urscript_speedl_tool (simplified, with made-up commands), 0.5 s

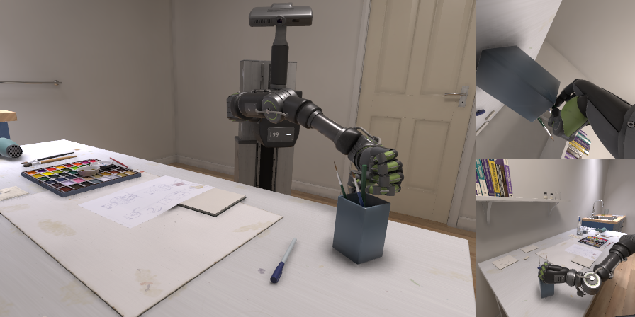R 231 181 511, -81 6 -59, 59 -6 -81, 0, tips 18 37 96, 22 57 96, 7 50 64, -12 46 59, -26 45 54. Camera 317, 1 25 97, 100 -2 0

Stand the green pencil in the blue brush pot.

speedl(in_tool([0.001, 0.000, 0.000, 0.00, 0.00, 0.00]), a=5)
rq_move(230)
set_thumb([0.000, -0.016, 0.003])
set_index([-0.004, 0.022, 0.006])
set_middle([0.000, 0.001, 0.002])
set_ring([0.000, 0.000, 0.002])
set_little([0.000, 0.000, 0.000])
